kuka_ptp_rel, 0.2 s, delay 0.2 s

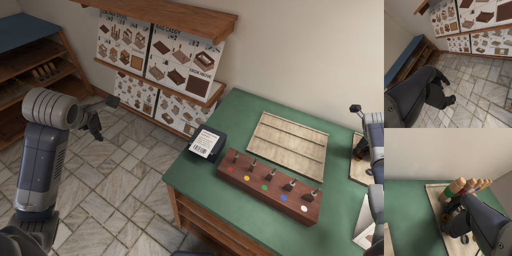R joints 48 63 -46 25 8 -60 61, 546 -660 25, 0 0 -100, 17 -99 0, 29, tips 15 25 124, 24 69 125, 7 69 125, -10 41 66, -21 39 59. L joints 53 41 -48 118 18 -110 33, 460 308 204, 0 0 -100, -91 -42 0, 17, tips 15 -25 125, 15 -69 126, 6 -43 74, -10 -41 66, -21 -39 59. Torso joints 572. Base. Camera 111 2 650, 65 3 -76, 4 -100 0

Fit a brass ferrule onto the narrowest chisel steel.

R: GRIP(19.0)
R: SET_thumb({thumb_x 0.1, thumb_y 1.7, thumb_z 0.0})
R: SET_index({index_x 0.0, index_y -1.4, index_z 0.0})
R: SET_middle({middle_x 0.0, middle_y -2.0, middle_z 0.0})
